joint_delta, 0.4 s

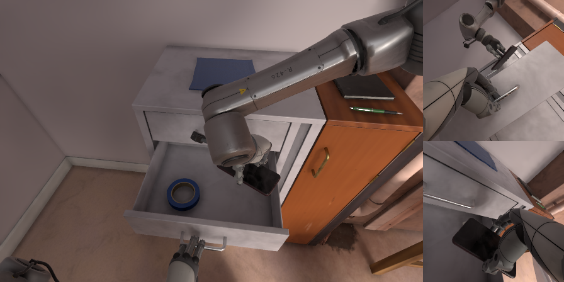R joints 101 30 -99 114 -111 93 -42, 484 -47 206, -2 -6 -100, 85 -53 2, 71, tips 11 4 134, 26 92 136, 7 92 135, -11 47 60. L joints 13 35 -104 111 -84 -97 106, 308 68 61, 80 -10 -59, -59 6 -81, 5, tips 17 -41 134, 25 -63 136, 7 -61 135, -11 -47 60. Torso joints 702. Camera 133 10 685, 67 8 -74, 12 -99 0

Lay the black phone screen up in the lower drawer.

R418437440457372441509485t500518500i499491500m500492499r500499500 L501502500500500500501495t494485495i499507498m499507497r500501500
